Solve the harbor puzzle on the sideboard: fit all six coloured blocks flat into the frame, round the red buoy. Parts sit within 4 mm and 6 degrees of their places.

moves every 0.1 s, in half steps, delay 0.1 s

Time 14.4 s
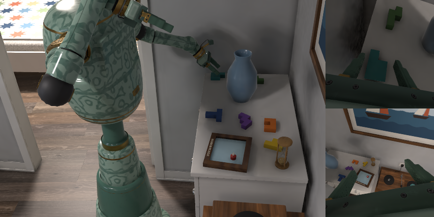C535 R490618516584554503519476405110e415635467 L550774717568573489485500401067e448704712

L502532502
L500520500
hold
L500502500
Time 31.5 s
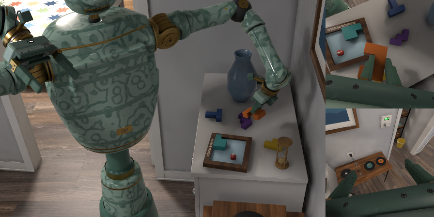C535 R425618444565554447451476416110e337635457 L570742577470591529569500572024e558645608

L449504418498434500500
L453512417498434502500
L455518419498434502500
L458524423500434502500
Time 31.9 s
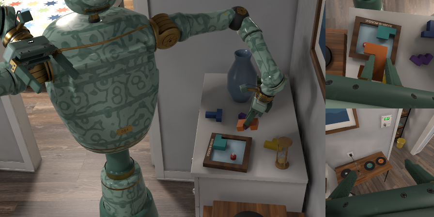C535 R425618444565554447451476416110e337635457 L559744559460591511526500597024e557654610

L456530425499436504500
L454534427499436506500
L452538438497434508500
L449544450495434509500
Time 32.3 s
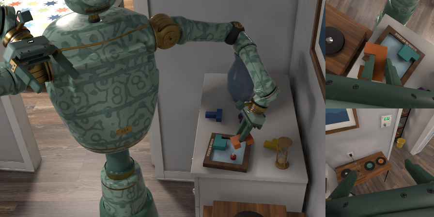C535 R425618444565554447451476416110e337635457 L550751544457590492478499598024e553670611

L444544475495436509500e479518527
L440542506493436511500e477494543
L444536532491438509500e484464548
L452528547491442509500e488452546
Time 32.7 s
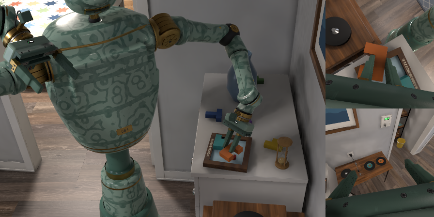C535 R425618444565554447451476416110e337635457 L537760541461586468435499576024e549674616

L458522552491446509500e476468550
L467520553489448508500
L474518550489452506500
L483518539490462503500
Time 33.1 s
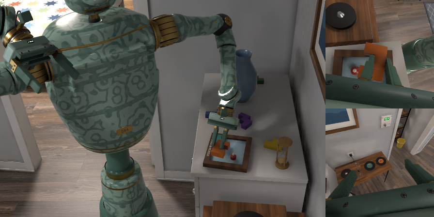C535 R425618444565554447451476416110e337635458 L529765552473581448410499544024e543668628

L489520524494474503500
L495520511498486502500
L500516502
hold
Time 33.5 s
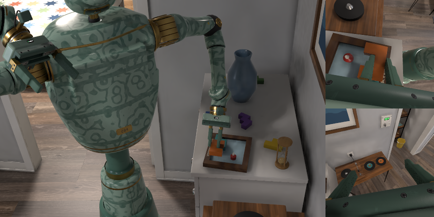C535 R425618444565554447451476416110e337635458 L527769556482579442404499529024e533671636

L500502500
hold
hold
L500500500
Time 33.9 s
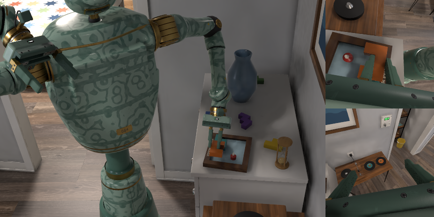C535 R425618444565554447451476416110e337635457 L527769556481579442404499529024e533672636

L502502498500502498500
L502504498
L502508500
L500510500
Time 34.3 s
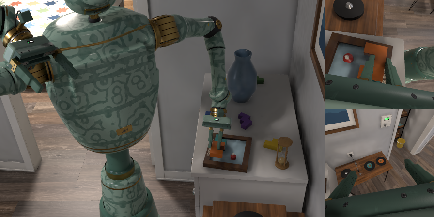C535 R425618444565554447451476416110e337635457 L528770556482579442404500530024e533673636

L500510500502500500500
L500510500
L500510500
L500510502
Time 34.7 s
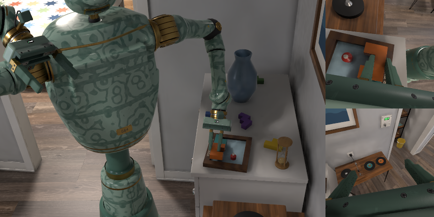C535 R425618444565554447451476416110e337635458 L528773556482580443404499530024e533675635

L500510502
L498512500
L498510500
L498508502
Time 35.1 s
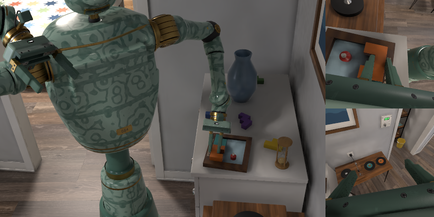C535 R425618444565554447451476416110e337635457 L527775556482580442404499530024e532677635

L498506502
L498504500
hold
hold
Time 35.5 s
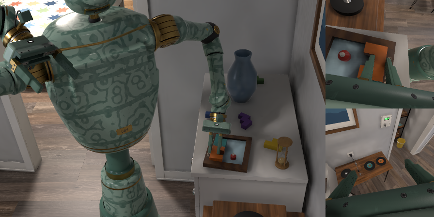C535 R425618444565554447451476416110e337635457 L527776556482580442404499529024e531679635

L500502500500500500510
L500502500500500500508
hold
hold
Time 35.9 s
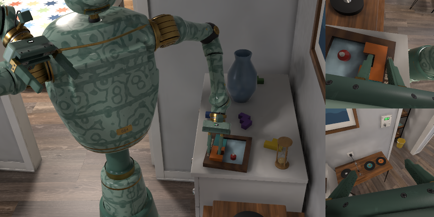C535 R425618444565554447451476416110e337635457 L527777556482579442404499529032e530679635

hold
hold
Le491506505
Le458524518
Le425544526
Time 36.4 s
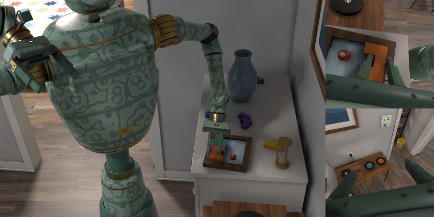C535 R425618444565554447451476416110e337635457 L527777556482580442404499530032e530679635

Le410554522
L500498500e407558512
Le405560500
Le408560488
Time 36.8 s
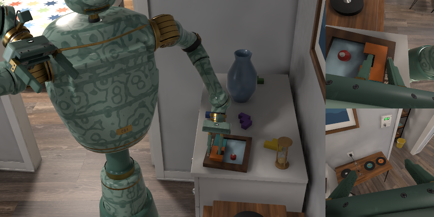C535 R425618444565554447451476416110e337635458 L527777556482579442404499529032e512690639

Le410558475
L502500500e413558465
Le417556454
Le422554446
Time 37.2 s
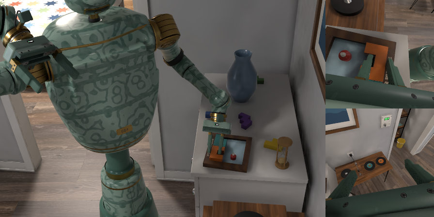C535 R425618444565554447451476416110e337635457 L527777556482579442404499529032e493703635

Le429552435
Le436548426
L502500500e443544419
Le459532431
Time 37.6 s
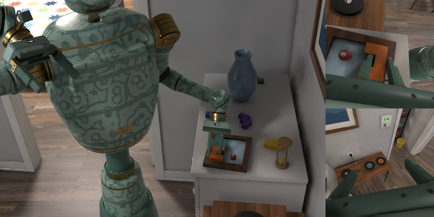C535 R425618444565554447451476416110e337635457 L527777556481579442404499529032e477714621

hold
L500500500
hold
hold
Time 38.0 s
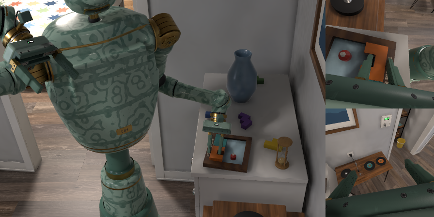C535 R425618444565554447451476416110e337635458 L527777556481579442404499529032e472718612

L500488500500500498500
L500476500
L500464500
L500456500e502492518
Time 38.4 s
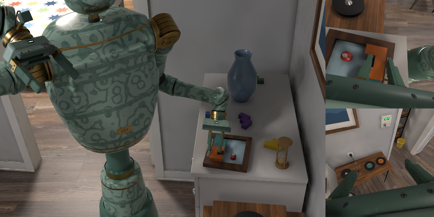C535 R425618444565554447451476416110e337635458 L527773556482580442404500529032e471717613

L498452500e502492518
L498450500498500500512e507490523
L498440500e512484531
L500430500498500500512e516482532
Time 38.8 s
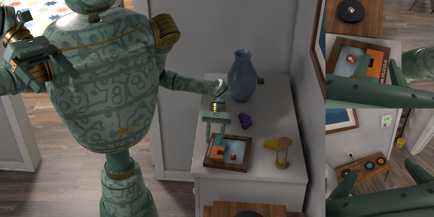C535 R425618444565554447451476416110e337635457 L527762556482579442404500529044e472715618

L498434502496502503500e518480532
L500444500496502503512e518482528
L500456500498500500500e515486520
L498470500
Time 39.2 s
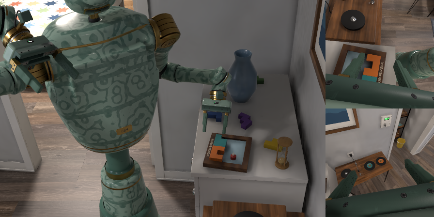C535 R425618444565554447451476416110e337635458 L527749556482579441404500530067e476711625

L498484500
hold
hold
hold
B499501500
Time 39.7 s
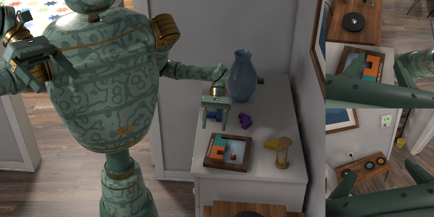C535 R425618444565554447451476416110e337635458 L527746556482578441404500529067e477710627

B495504500
B488509501
B482513501
B477517501
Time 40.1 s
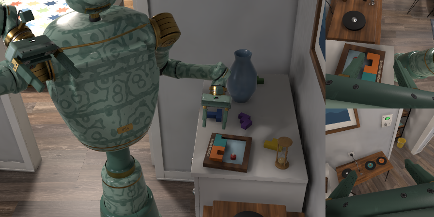C535 R426619447565554447451477416110e337635461 L527746560482579441404500529067e477710630

B473521502
B469524502
B467525502
B465526502
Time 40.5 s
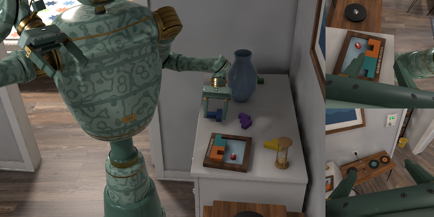C535 R429618463566554447452476416110e340635474 L530746576482579441404500529067e479710644

B465527502
B466526502
B468524502
B471522502
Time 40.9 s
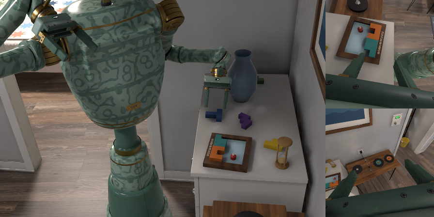C535 R433618482566554448452476415110e344635492 L533746596483578440404500528067e482710663

B476519502
B481514501
B486510501
B492506501
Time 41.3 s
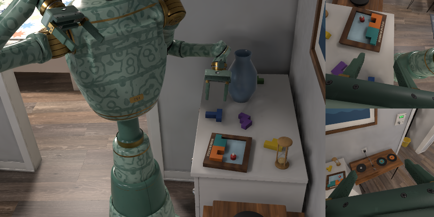C535 R435618495566554448453476415110e346635505 L535746608483578440404500528067e483710677

L499498496
hold
hold
hold
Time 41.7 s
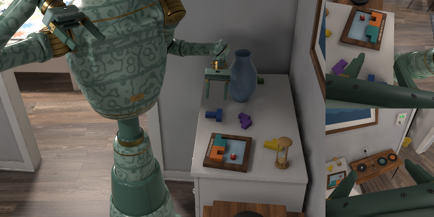C535 R435618495566554448453476415110e347635507 L535746609483578440404500527067e484710679

hold
L498496514500494500500
L495492525500488500500
L495490539498482500500
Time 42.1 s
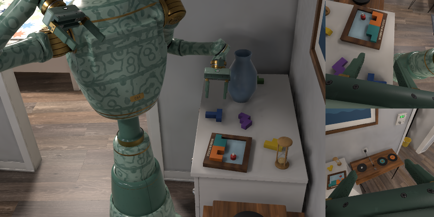C535 R436618496566554448453476415110e347635507 L535746611485579440403500524067e482709680

L495488553498476500500e440478506
L497486571498470500500e428472503
L500484581496466501500e426466504
L503486586496464501500e432464501
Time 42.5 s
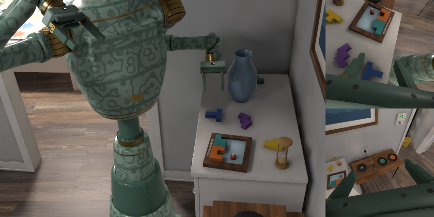C535 R435618495566554448453476415110e347635507 L534742624497578437400500505067e470704681

L507488588498462500500e441468498
L512490591498462500500e453472496
L516492593498464500500e463476497
L520492592500464500500e475482497
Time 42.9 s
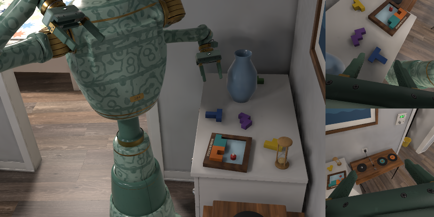C535 R435618495566554448453476415110e347635507 L536739644515576437403500477067e457697681

L524494594500462500500e482486498
L527498595498462500500e492490503
L531500597500462500500e501494506
L537502596500462500500e509500507
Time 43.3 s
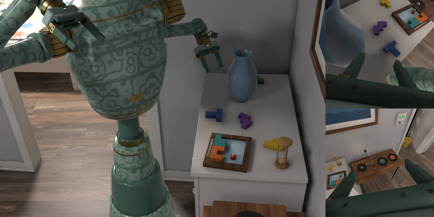C535 R435618495566554448453476415110e347635507 L541738664532576443413500451067e453693682

L543504597500464500500e519504510
L551510596502464500500e530508514
L559516593502462500500e538512515
L568524586502462502500e550520514
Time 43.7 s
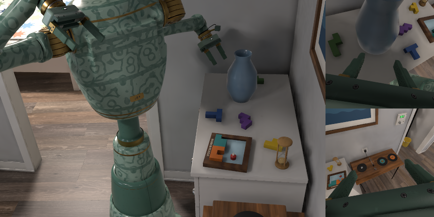C535 R435618496566554448453476415110e346635507 L551739685546576454429500429067e457694684

L577530577502464502500e560526510
L587540561502464502500
L591550545502464502500
L594556528504466501500
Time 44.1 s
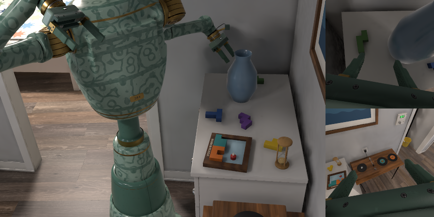C535 R435618496566554448453476415110e347635507 L567747701556576468451500413067e470698687

L593558514504468501500e578540482
L591562502503470504500e579540474
L584564495503472504500
L569558491504476501500
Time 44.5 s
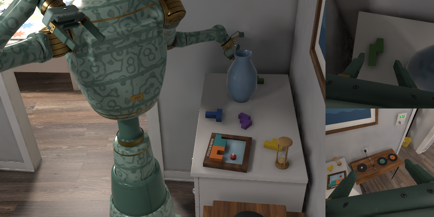C535 R435618496566554448453476415110e347635507 L586760704560578482472500404067e487706684

L551548491504482501500
L531536492502488502500
L517524494502492502500
L507512495
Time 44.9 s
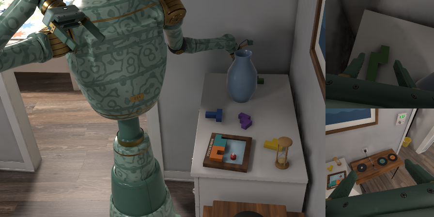C535 R436618495566554448453476415110e347635507 L596770703561579491484501401067e498710679

L503504496500498500500
hold
hold
L510512499
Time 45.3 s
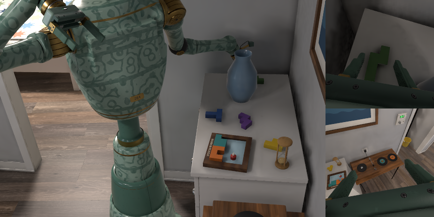C535 R435618495566554448453476415110e347635507 L596771703561579492485501401067e499711678

L518526498
L518532496
L514528496
L506522499
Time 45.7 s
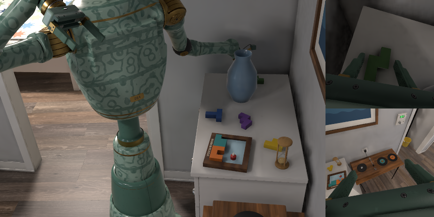C535 R436618496566554448453476415110e347635507 L599777702561579491485501401067e503712677

L502514500
hold
hold
hold
L500500500500500502460
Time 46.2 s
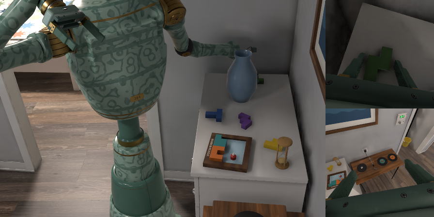C535 R435618496566554448453476415110e347635507 L600779702561579491485501401067e506712675

L500500500500500502460
L500500500500498500460
L498500500500498500490
L498494500500500500490
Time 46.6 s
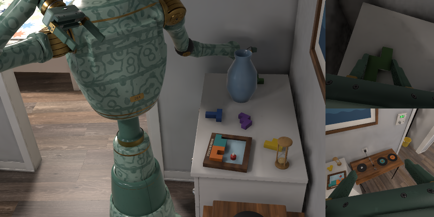C535 R435618495566554448453476415110e347635507 L600779702560579492486501401050e506712676

L500486500500500500490
L500472500
L500458500
L506448497500506500500
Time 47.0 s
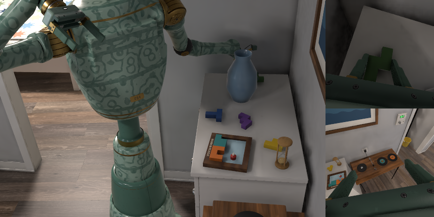C535 R436618496566554448453476415110e347635507 L600775702560580492486501401050e504712676

L517442490500514500500
L533434477500520500500
L548426464500526502500
L552424449500530502500
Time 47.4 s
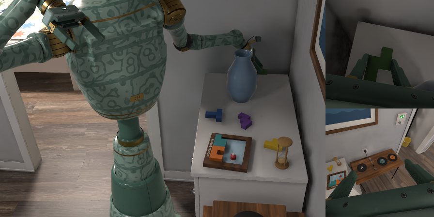C535 R435618496566554448453476415110e347635507 L605762698559580486475501403050e505708681

L550426437500532502500
L543430426500534502500
L532434417500536500500
L521440411500536500500
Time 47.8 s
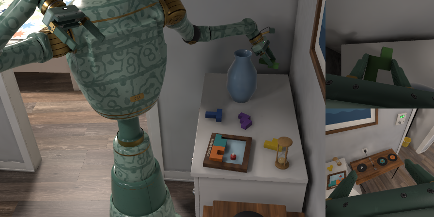C535 R436618496566554448453476415110e347635507 L615746684552581473452501412050e515701685

L508446404500538500500e530484498
L495454398500540502500e526488497
L484462393500540502500
L472470393500542500500
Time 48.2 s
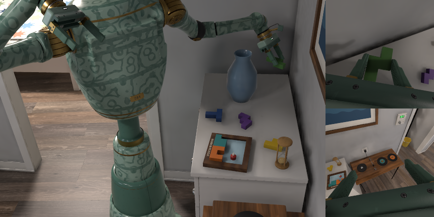C535 R436618496566554448453476415110e346635507 L617736663542582460429501429050e521697685

L464474394498544500500
L458480395498546500500
L454484397498546500500
L450488398500548500500e523498489
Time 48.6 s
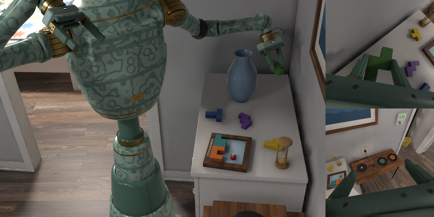C535 R435618496566554448453476415110e347635507 L609731640527582449410501456050e525695685

L449492400500548500500e528498484
L447494400498550500500e530496482
L443498403498550502500e534494479
L441500403498552500500e539494475
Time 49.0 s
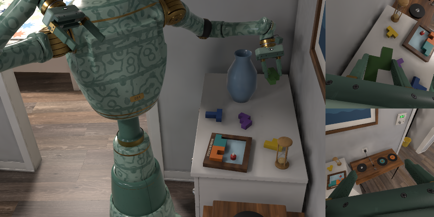C535 R436618495566554448453476415110e347635507 L598730618506582443400501491050e530694683

L439504405498552500500e543494470
L437506405500554500500e546492464
L435508408498554500500e547494456
L436512412498554500500e548496447
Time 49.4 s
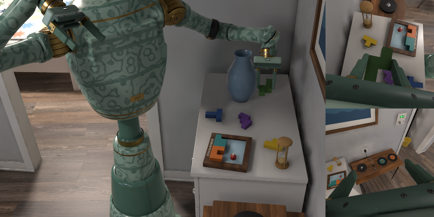C535 R436618496566554448453476415110e347635507 L584731597483582445405500530050e539693676

L436518414498556502500e546500437
L435522416498556502500e543506426
L435526418498556500500e532514417
L433532422498558500500e522524406
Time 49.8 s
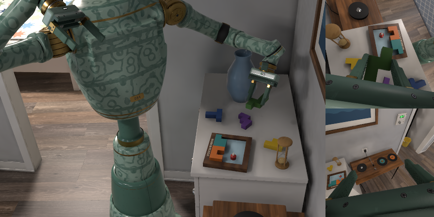C535 R436618495566554448453476415110e347635507 L570736579460581457425499566050e549693663

L432538424498558500500e511532398
L432544428498558502500e500534393
L433548434498560502500e491530388
L436556442498560500500e481526387
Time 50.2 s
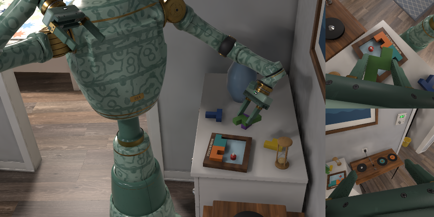C535 R436618495566554448453476415110e347635507 L556745563443579478462498592050e552699641

L437562450498560500500e471522387
L440566457500558500500e463518390
L449564466500554500500
L463558477500546500500
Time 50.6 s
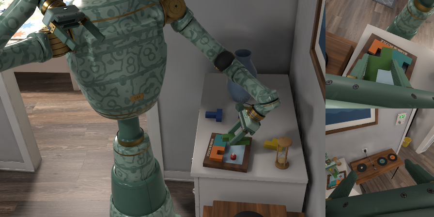C535 R436618495566554448453476415110e346635507 L542759553437578505506499600050e546704616

L476548485500534500500
L487534494500522498500
L494524499
L498514500
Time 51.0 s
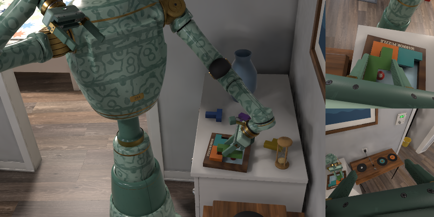C535 R435618495566554448453476415110e347635507 L537769550439577519529499596050e539703601

L500506502500500500500
hold
hold
hold
hold
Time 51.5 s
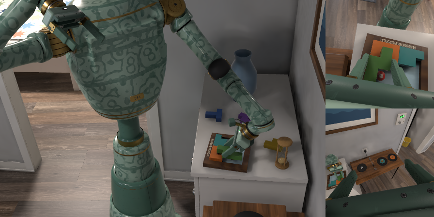C535 R436618495566554448453476415110e346635507 L537770551439577520529499596050e538703600

L502502500
L504506499
L502508500
L500510500
L498510500
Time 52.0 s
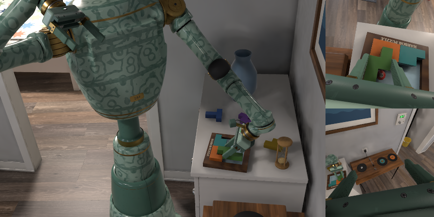C535 R436618495566554448453476415110e346635507 L538771551439577520529499596050e538703598

L498510500
L500510500
L502510500500500498500
L500510500
